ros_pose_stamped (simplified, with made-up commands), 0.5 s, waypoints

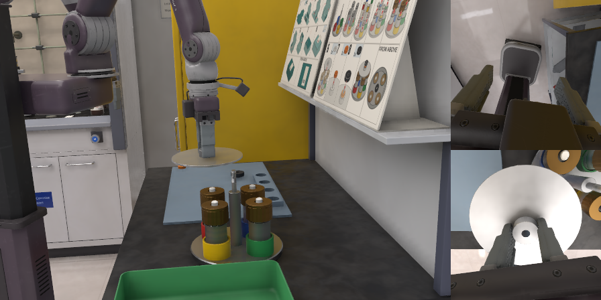R -48 -526 200, 1 1 -100, -86 -51 -1, 35. L 412 4 232, 0 0 -100, 0 -100 0, 94. Base. Camera -1024 -873 442, 93 29 -23, 29 -96 -4
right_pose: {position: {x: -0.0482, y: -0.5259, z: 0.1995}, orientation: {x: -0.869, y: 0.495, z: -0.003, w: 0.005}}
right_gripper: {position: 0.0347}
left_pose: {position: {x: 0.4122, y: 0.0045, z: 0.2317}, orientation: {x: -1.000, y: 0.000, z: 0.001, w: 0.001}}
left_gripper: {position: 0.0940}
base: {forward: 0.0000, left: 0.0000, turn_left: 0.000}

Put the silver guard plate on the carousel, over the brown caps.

right_pose: {position: {x: -0.1285, y: -0.6097, z: 0.2022}, orientation: {x: -0.867, y: 0.498, z: 0.000, w: 0.003}}
right_gripper: {position: 0.0000}
left_pose: {position: {x: 0.4120, y: 0.0039, z: 0.2317}, orientation: {x: -1.000, y: 0.000, z: 0.001, w: 0.001}}
base: {forward: 0.0000, left: -0.0001, turn_left: 0.000}
